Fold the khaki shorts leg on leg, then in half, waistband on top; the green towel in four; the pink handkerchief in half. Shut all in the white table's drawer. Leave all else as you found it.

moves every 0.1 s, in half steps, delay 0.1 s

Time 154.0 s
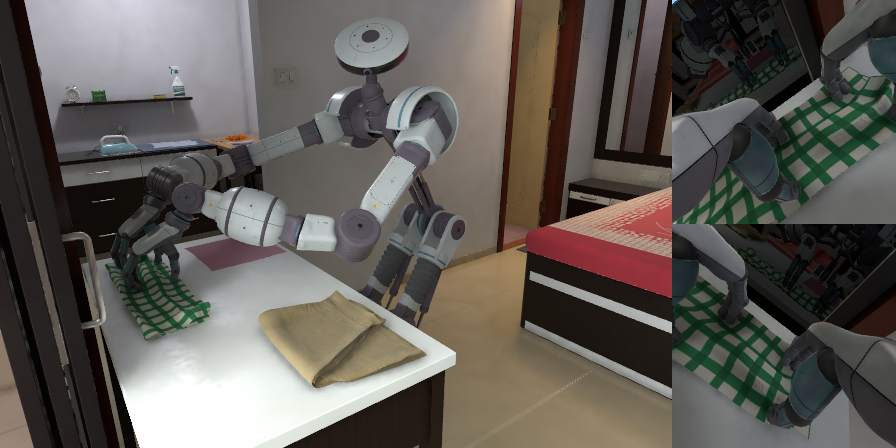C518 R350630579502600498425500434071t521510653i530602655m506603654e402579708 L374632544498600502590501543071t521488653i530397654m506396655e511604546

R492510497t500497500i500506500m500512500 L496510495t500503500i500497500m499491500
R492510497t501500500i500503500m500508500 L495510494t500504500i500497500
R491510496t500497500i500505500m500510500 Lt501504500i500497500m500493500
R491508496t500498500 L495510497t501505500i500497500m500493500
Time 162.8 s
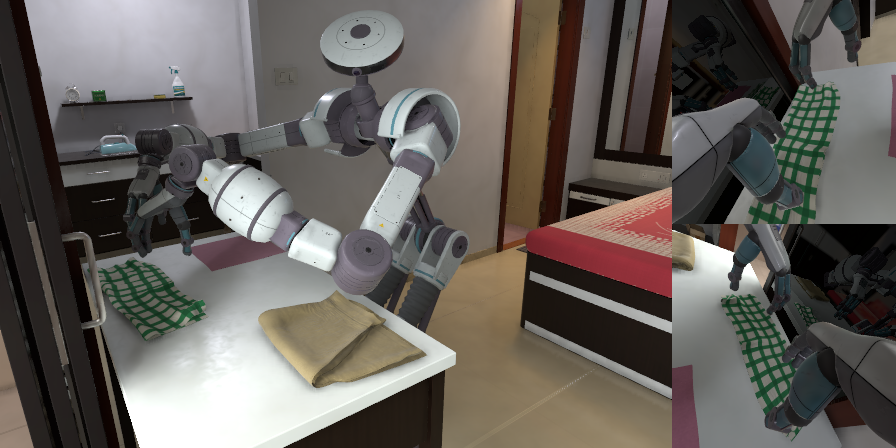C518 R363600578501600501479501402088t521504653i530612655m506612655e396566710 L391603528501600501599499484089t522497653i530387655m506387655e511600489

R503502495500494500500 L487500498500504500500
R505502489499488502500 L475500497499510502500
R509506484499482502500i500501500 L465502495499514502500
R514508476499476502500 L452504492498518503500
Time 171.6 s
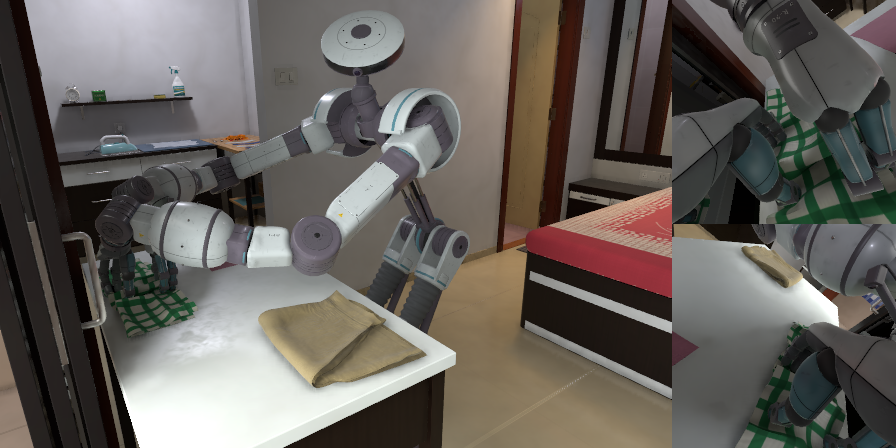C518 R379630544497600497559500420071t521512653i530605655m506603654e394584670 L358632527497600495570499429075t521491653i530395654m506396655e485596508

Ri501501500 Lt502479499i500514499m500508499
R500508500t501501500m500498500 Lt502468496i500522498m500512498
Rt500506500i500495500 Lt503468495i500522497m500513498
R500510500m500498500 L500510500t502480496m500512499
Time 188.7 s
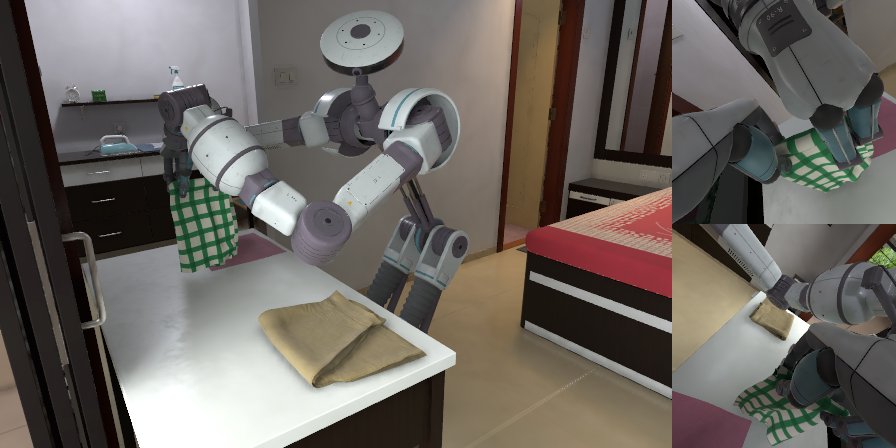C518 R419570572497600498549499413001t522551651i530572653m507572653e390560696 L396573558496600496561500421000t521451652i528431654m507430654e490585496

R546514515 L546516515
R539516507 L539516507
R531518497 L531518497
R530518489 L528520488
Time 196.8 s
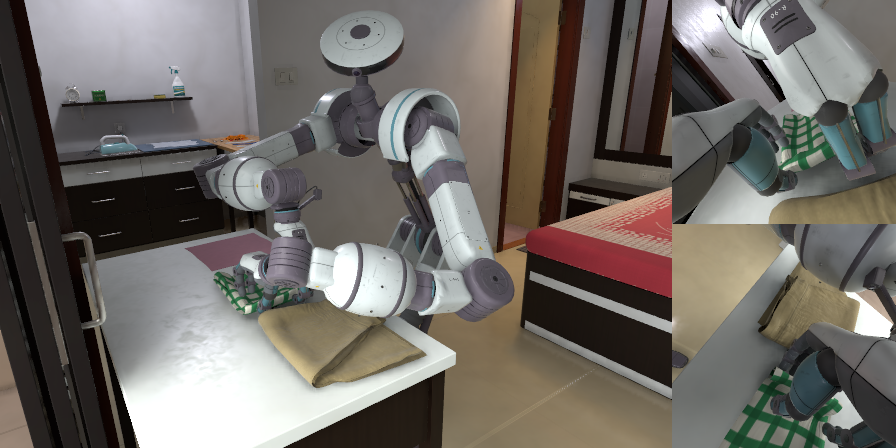C518 R472624517475591533544541420045t521525653i530591655m506591655e406573610 L449627503474591532557541428044t521474654i530409655m506410655e577619490

R501472498497502498500t500499500i500501500m500501500 L503476495496496499500t500502500i500499500m500499500
R501468498495504497500 L505472493494496498500t500501500
R501462498493504495500t500498500i500502500m500501500 L506466492491494499500t500502500i500498500m500498500
R500458500493504495500t500499500i500501500 L508462491491494499500t500501500i500499500m500499500
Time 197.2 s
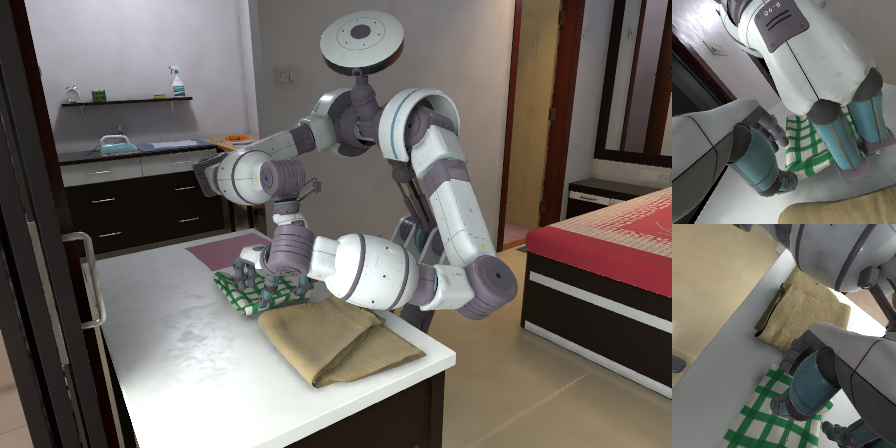C518 R472618516478592531544538419047t521524653i530592655m506592655e406572610 L450622501474593528559538428047t521475654i530408655m506409655e578617488

R499456502493510495500t500499500i500501500m500501500 L508460491494490498500t500502500i500499500m500498500
R495458507492516494500 L510462490495486497500m500499500
R486458517491524496500e479486534 L511466488496480495500
R475456529488528496500 L512466489497478493500
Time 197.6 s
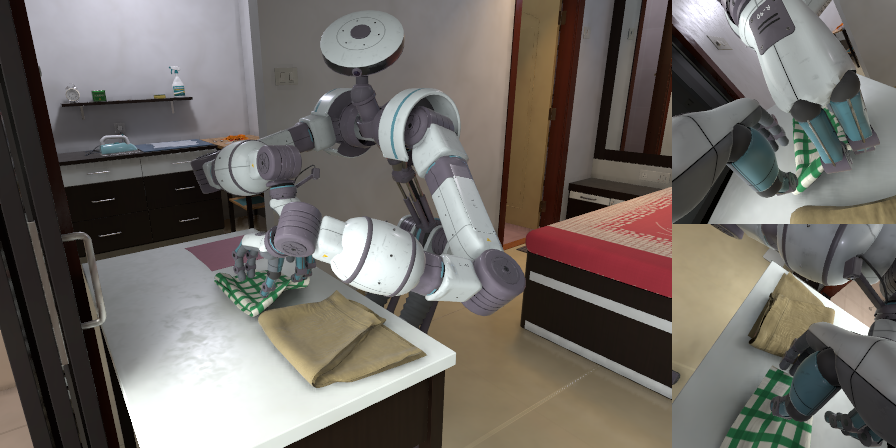C518 R472610517483595527538532413049t521524653i530593655m506593655e404570613 L452614499474594521565533432050t521477654i530407655m506407655e581612485

R466456542488530496500 L512466489499478494500
R458460551489532498500 L513468492499478494500
R449460560489532498500 L513472492499478494500
R446462565489532498500 L514474490497478493500
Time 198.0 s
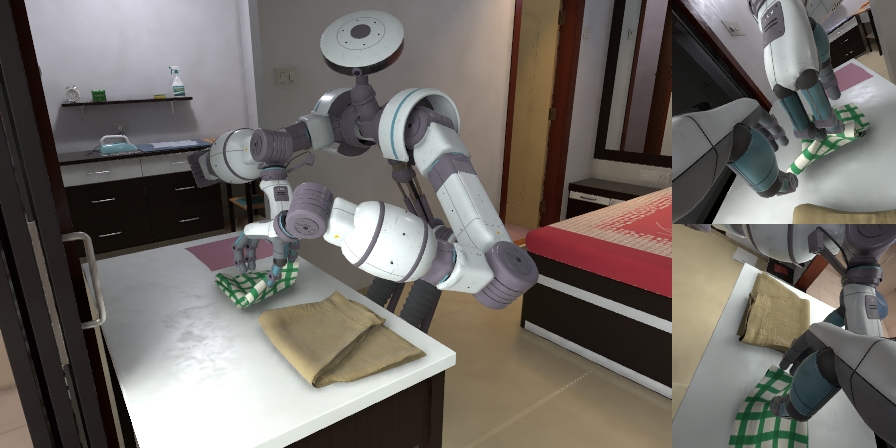C518 R465601525491597522519524405049t521523653i530593655m506593655e398568624 L454607497475596516576530443050t521477654i530407655m506407655e586607483

R442466570489530498500 L514474490497478493500
R440470570489530498500e474492601 L513474492497478493500
R438474569489530498500e479492605 L513478495500478493500
R439480567491532496500e485496604 L511480495500478493500
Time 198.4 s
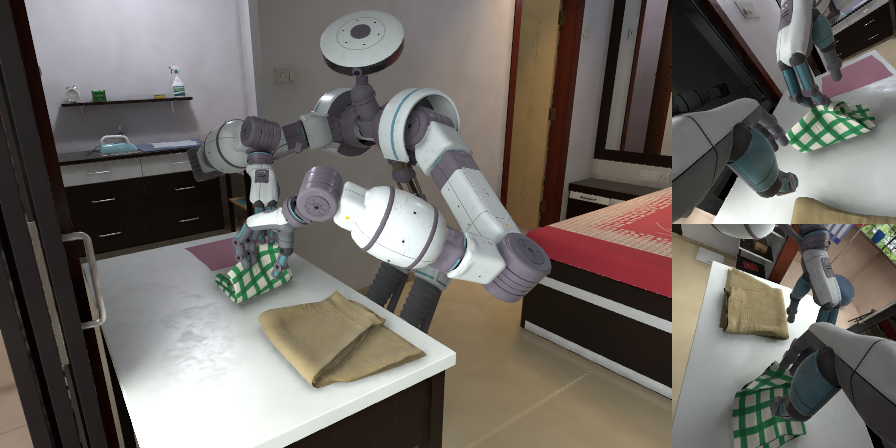C518 R453594538497599515498515401049t521523653i530593655m506593655e391567644 L457602495478597511586525455050t521477654i530407655m506407655e591602481

R443486562491530496500 L509484494497478493500
R446492557491530499500 L509488494497478493500
R448496551494528501500 L508488496499476494500
R447500546496528502500 L506490495499476497500
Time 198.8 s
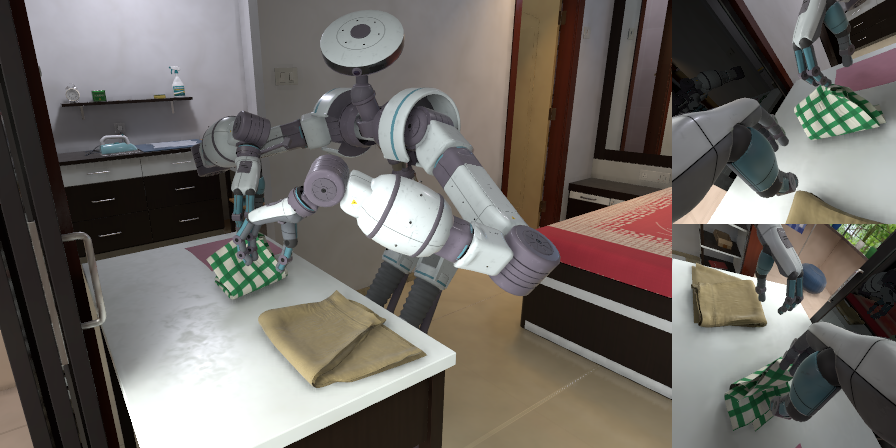C518 R441592550502600508477508403049t521523653i530593655m506593655e389568664 L459599493481598507593521469050t521477654i530407655m506407655e595597480

R444500542499528502500 L505490496499476497500
R443500541498528503500 L505492496499478497500
R441500540498528503500e503490556 L505490496499478497500
R438500537498528503500e504490554 L505492496499478497500
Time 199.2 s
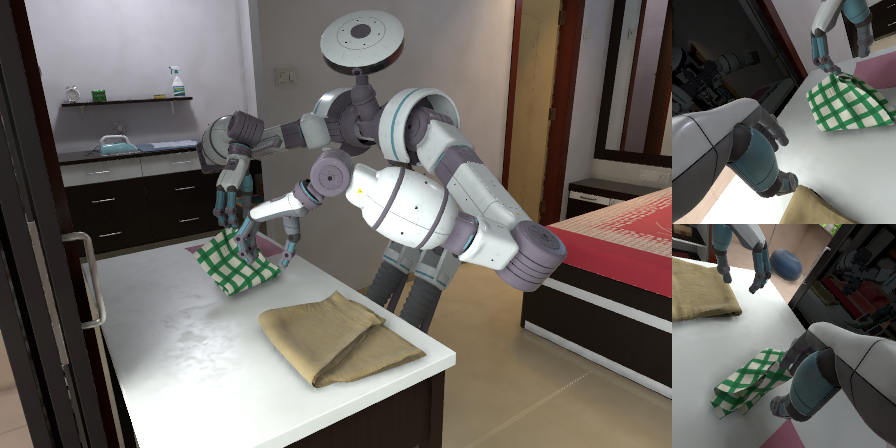C518 R430592559502600505459505409049t521523653i530593655m506593655e389568677 L460597492482598504597519485050t521477654i530407655m506407655e598595479

R435500535499528502500e505490552 L505492496499476497500
R433500534499526502500 L505492496499476497500
R432500531498526503500 L504494498499476497500
R431500530498528503500 L502494497499476497500
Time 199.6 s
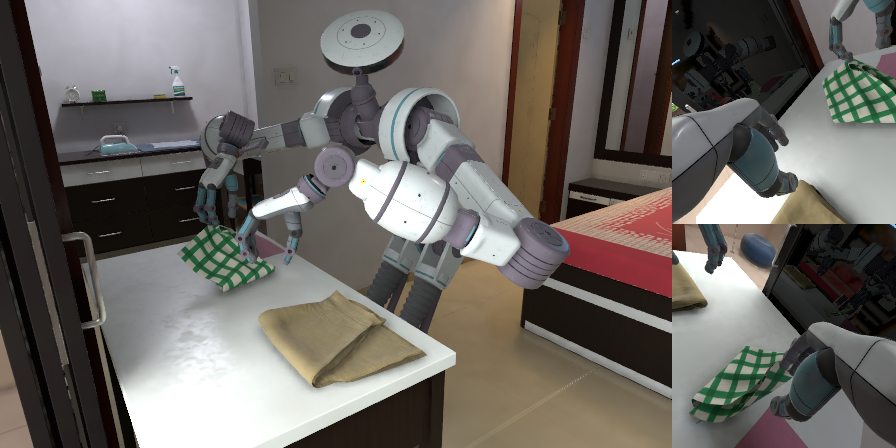C518 R417592566502600503442504418049t521523653i530593655m506593655e390566688 L461595491483599501599517501050t521477654i530407655m506407655e599593479

R432500528498526503500 L501496498499478497500
R436500526498524503500 L501498498499480497500
R442500521498522503500 L502498501499482497500
R451500518499520502500 L502498501499484497500
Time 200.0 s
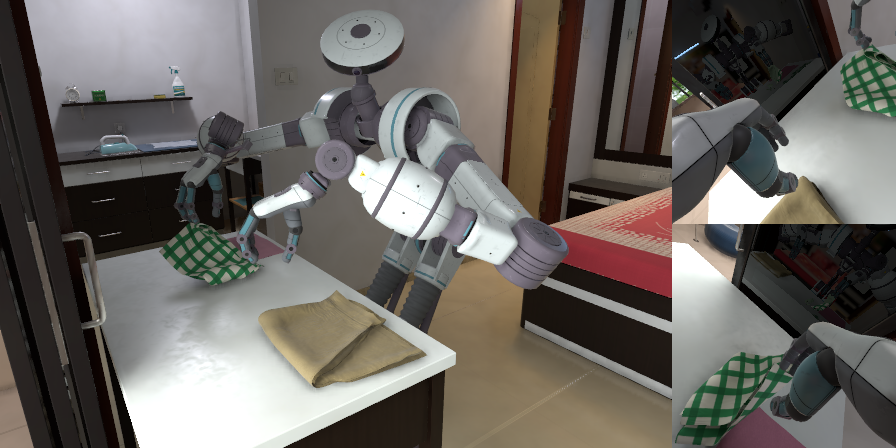C518 R403591571500600501428501430049t521523653i530593655m506593655e391566696 L462595491485599499597515516050t521477654i530407655m506407655e598593478

R461500514499514502500e503492514 L500498500499488497500
R469500510499512502500e501492513 L500500500499492497500
R478500507499508502500 L500500500498494499500
R488500504 L500500500500496500500
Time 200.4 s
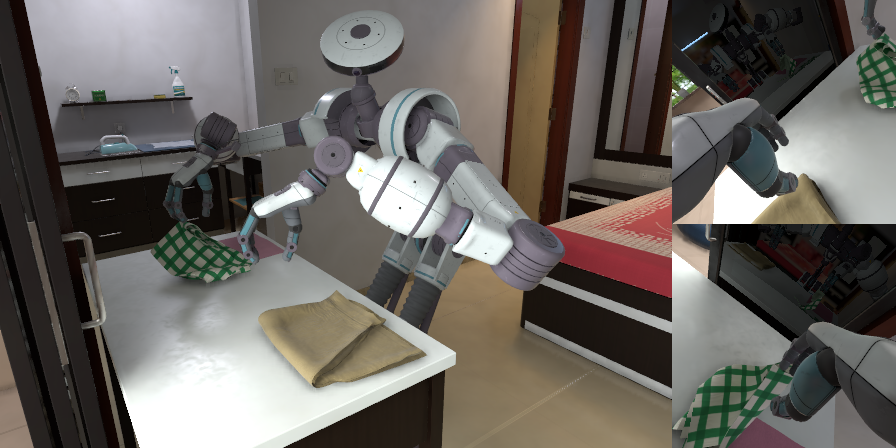C518 R395592573500600500422500438049t521523653i530593655m506593655e392565700 L462594491487599497596514524050t521477654i530407655m506407655e596593478

R494500501 L500502500500498500500
hold
L500500500
hold
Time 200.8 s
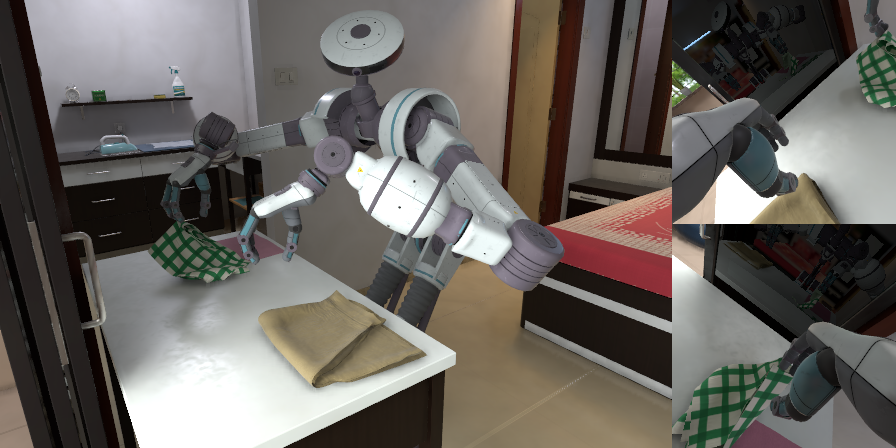C518 R394592574500600500421500438049t521523653i530593655m506593655e392565700 L462594491486599497596514525050t521477654i530407655m506407655e596593478

hold
B499499500
B495497500
B486492500
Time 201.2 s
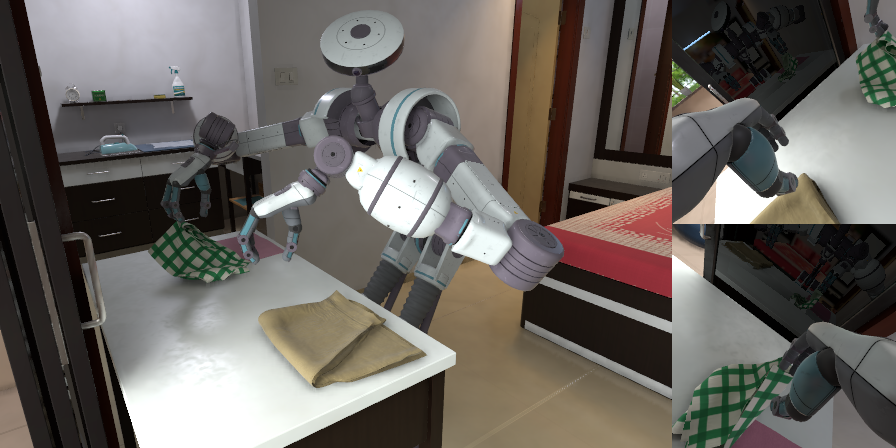C518 R394592574500600500421500438049t521523653i530593655m506593655e392565700 L462594491486599497596514525050t521477654i530407655m506407655e596593478

B476485500
B466479500
B457474499
B450470499
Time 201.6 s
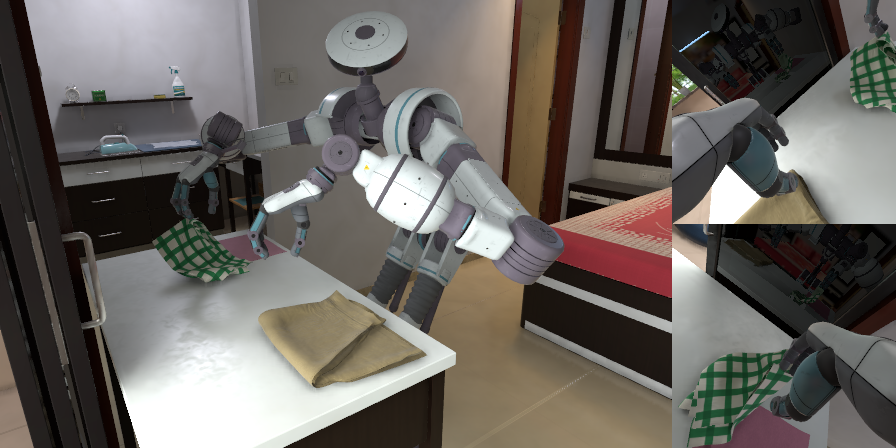C518 R399592584500600501421500438049t521523653i530593655m506593655e396565709 L467595502487599497596514525050t521477654i530407655m506407655e600593486

B445467499
B441465500
B438463500
B438462500
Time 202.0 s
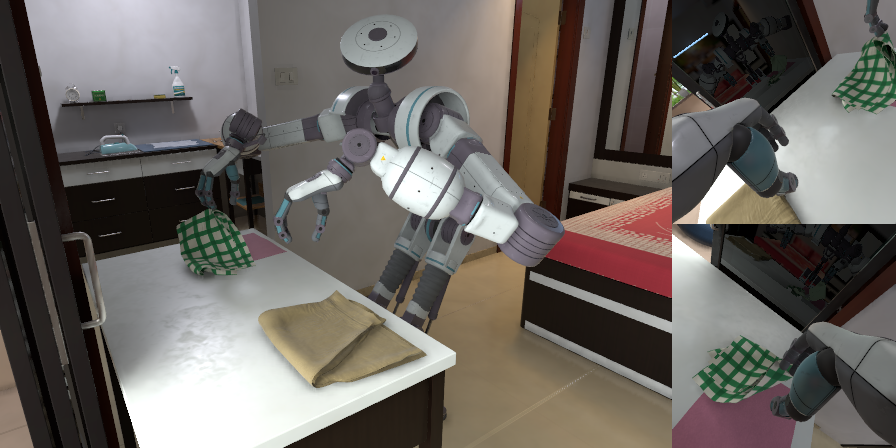C518 R411592608500600500421500439049t521523653i530593655m506593655e408565732 L479594526487599497596514525050t521477654i530407655m506407655e611593509

B439463499
Rm500500499 B442465499
B447468499
B453471500
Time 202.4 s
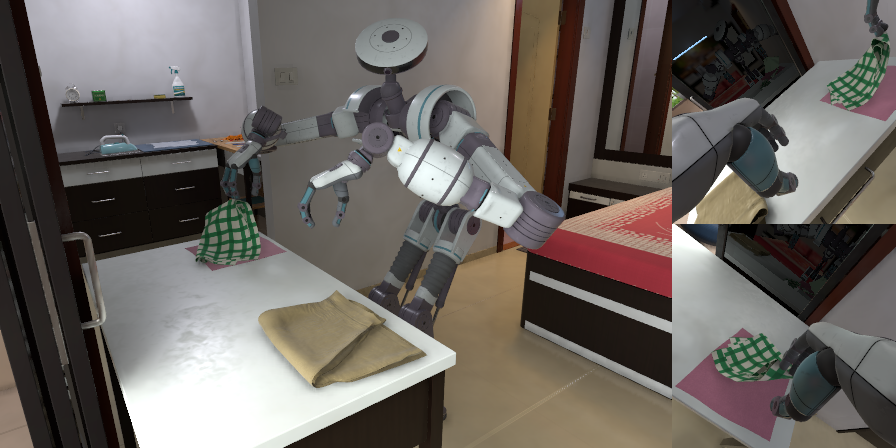C518 R423591635500600500421500439049t521523653i530593655m506593654e420565758 L491594552486599497596514525050t521477654i530407655m506407655e623593535

B460476500
B468481500
Rm500501500 B478487500
B488493500
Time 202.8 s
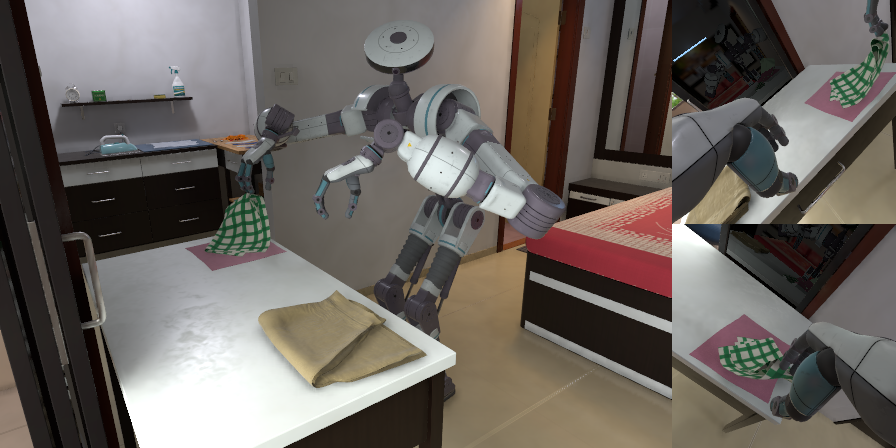C518 R432591651500600500421500439049t521523653i530593655m506593654e429565776 L499594568486599496596514525050t521477654i530407655m506407655e632593552

hold
hold
hold
Rm500499500
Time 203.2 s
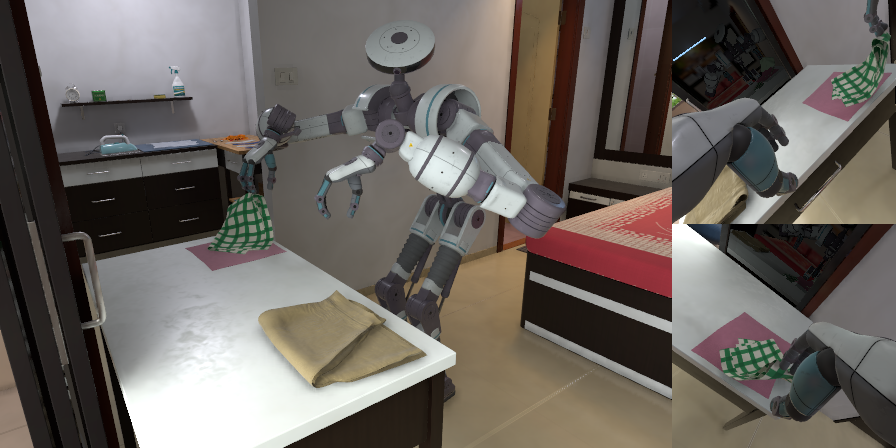C518 R432592652500600500421500439049t521523653i530593655m506594654e431565779 L500594569486599497596514525050t521477654i530407655m506407655e633593556

hold
hold
hold
hold
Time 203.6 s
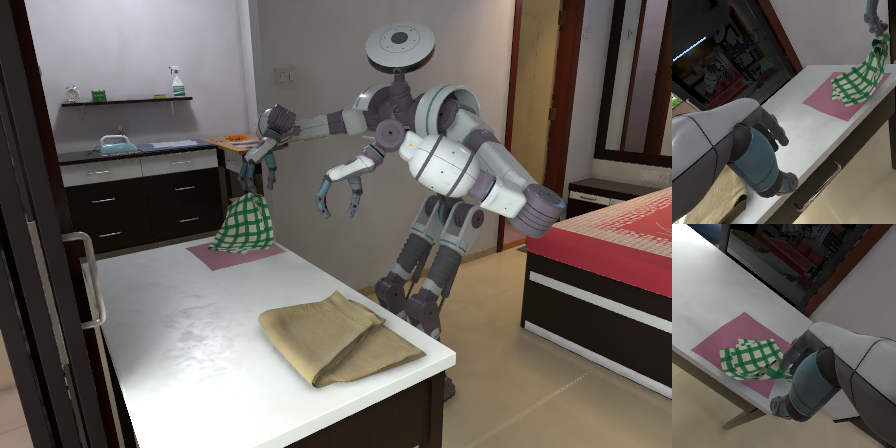C518 R432591653500600500421500439049t521523653i530593655m506593654e431565779 L500594570486599497596514525050t521477654i530407655m506407655e633593555

hold
R499496497500498500500
R499494497500496500500
R499490494500494500500
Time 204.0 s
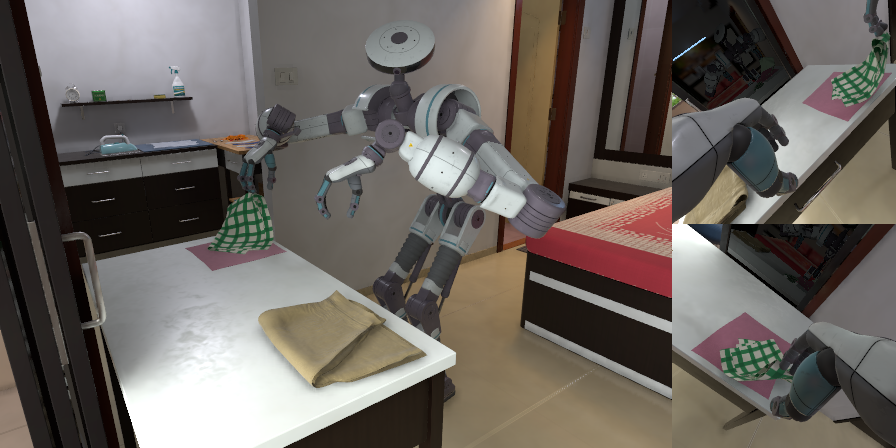C518 R432591652500600500421500438049t521523653i530593655m506593654e431565779 L500594570486599497596514525050t521477654i530407655m506407655e633593555

R498488492500492500500
R496486488500490500500
R496484485500488500500
R497480483500486500500
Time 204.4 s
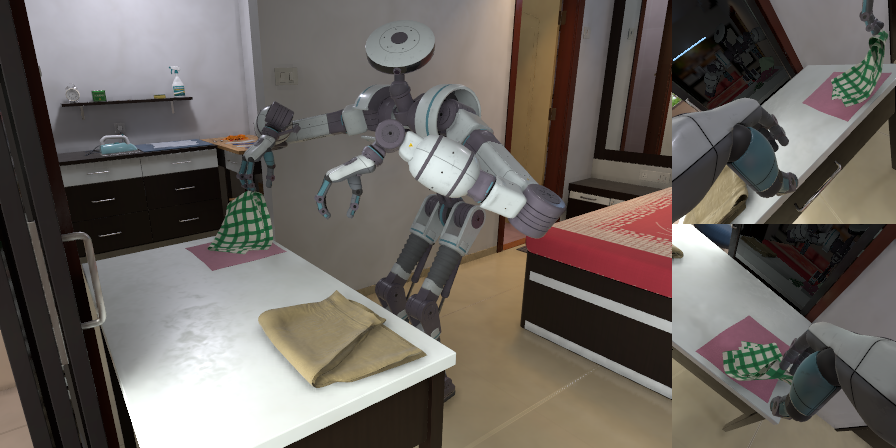C518 R432589650500600500425500433049t521523653i530593655m506593654e430564778 L500594570486599497596514525050t521477654i530407655m506407655e633593555

R495476482500484500500m500500501
R495476482500482500500
R495478479498482499500
R496478478498482499500
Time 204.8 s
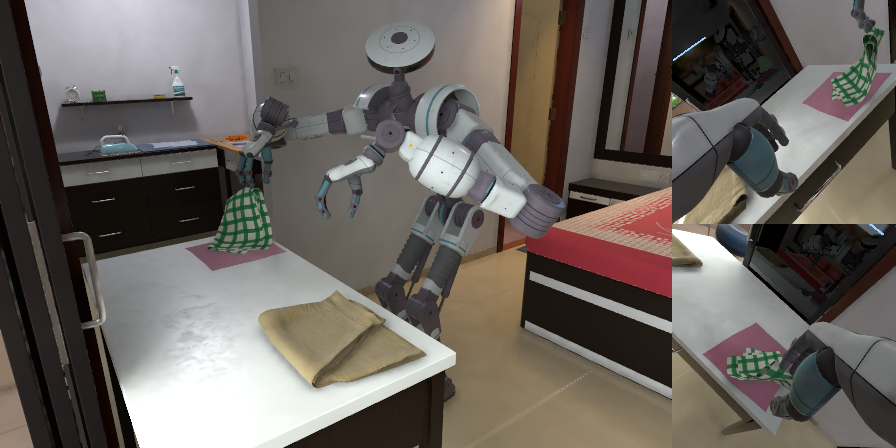C518 R431584647500600501434500425049t521523653i530593655m506594655e429562776 L500594570486599497596514525050t521477654i530407655m506407655e633593555

R493476478500482500500
R494476477499482502500
R494476477500482500500m500500499
R494478477498482499500
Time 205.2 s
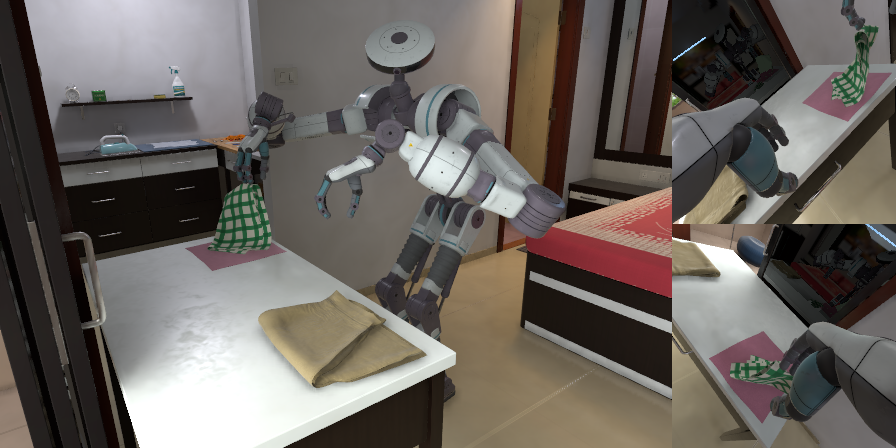C518 R430580642500600500444500417049t521523653i530593655m506594655e428561773 L500594570486599497596514525050t521477654i530407655m506407655e633593555

R494476477498480499500
R494478477500480500500e494486484
R493476475500476500500m501499500
R494476474500474500500
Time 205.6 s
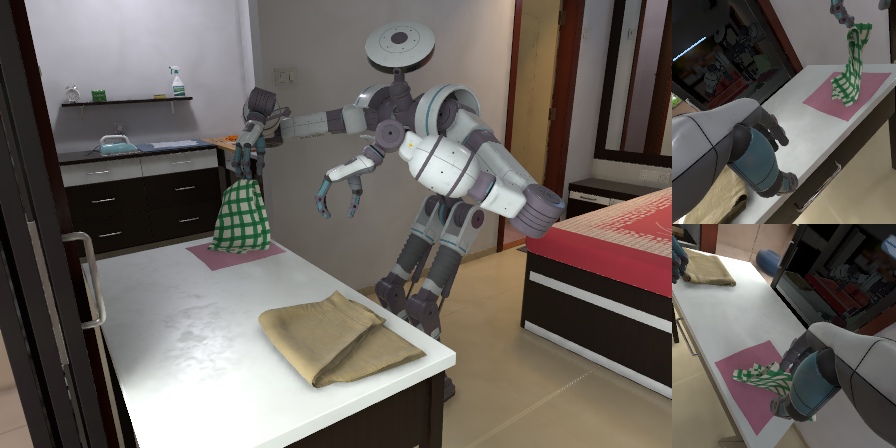C518 R429575637500600501456501410049t521523653i530593655m506594654e427559769 L500594570487599497596514525050t521477654i530407655m506407655e633593555

R494478474498472499500
R492476473497470501500
R492476473499470502500
R492474473500470500500m499500500
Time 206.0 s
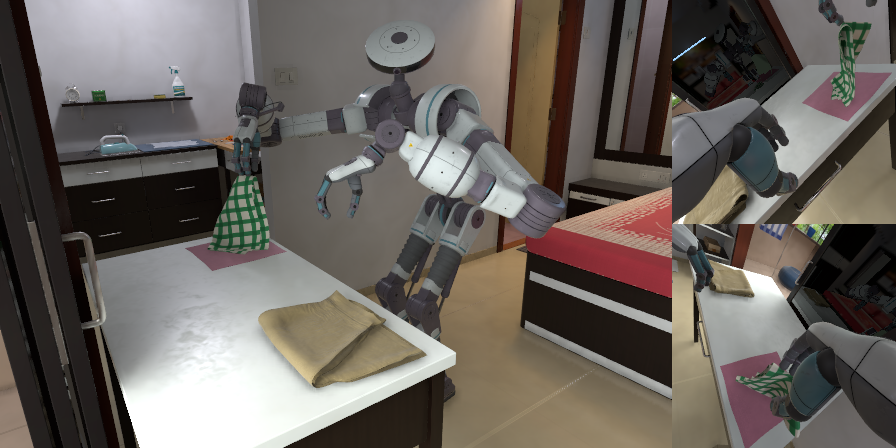C518 R428570632500600500475500403049t521523653i530593655m507593654e426557764 L500594570487599497596514525050t521477654i530407655m506407655e633593556

R493474471500470500500
R492478470498472499500
R492480470498472499500
R493482471500472500500
